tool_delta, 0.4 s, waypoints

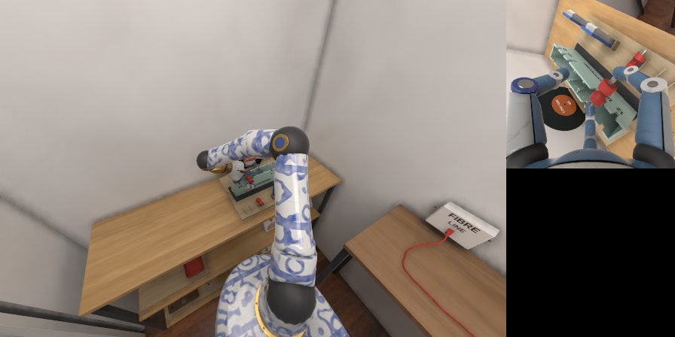R -6 569 559, 64 68 35, -59 73 -33, 74, tips 0 -44 146, 40 22 147, -40 22 147. Base. Camera 1533, 0 68 73, 100 0 0

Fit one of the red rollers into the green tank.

R444484527505500500485t500500500i491498499m509497499 B500500500
